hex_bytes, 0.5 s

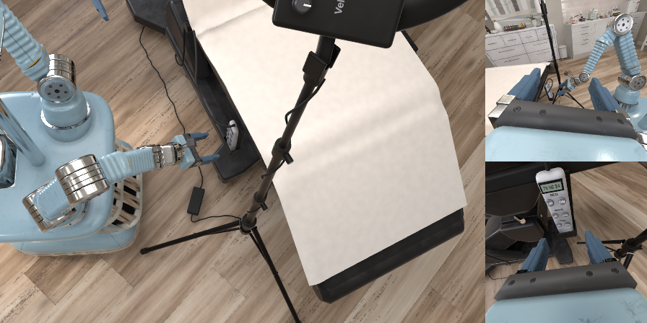R 32 1555 594, 76 53 37, 44 0 -90, 70. L -214 1200 851, 49 13 -86, -85 30 -44, 94. Camera 2181, 8 94 33, 100 -9 0

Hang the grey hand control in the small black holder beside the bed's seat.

7538255D1800800800402802802805800800800000
